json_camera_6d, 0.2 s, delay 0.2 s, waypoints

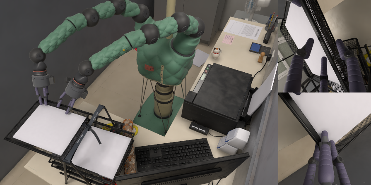R -494 51 1238, 2 96 29, -34 28 -90, 22. L -376 78 1201, -52 79 33, 32 -17 93, 54. Camera 1948, -4 -67 -75
{"right": {"position": [-0.494, 0.051, 1.238], "rotation": [0.940, 0.081, -0.332, -0.341, 0.284, -0.896], "gripper": 0.022}, "left": {"position": [-0.376, 0.078, 1.201], "rotation": [-0.790, -0.592, 0.162, 0.322, -0.174, 0.930], "gripper": 0.054}}

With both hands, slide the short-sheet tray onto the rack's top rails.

{"right": {"position": [-0.493, 0.048, 1.238], "rotation": [0.940, 0.076, -0.333, -0.340, 0.288, -0.895], "gripper": 0.000}, "left": {"position": [-0.416, 0.062, 1.214], "rotation": [-0.822, -0.505, 0.262, 0.259, 0.077, 0.963], "gripper": 0.048}}
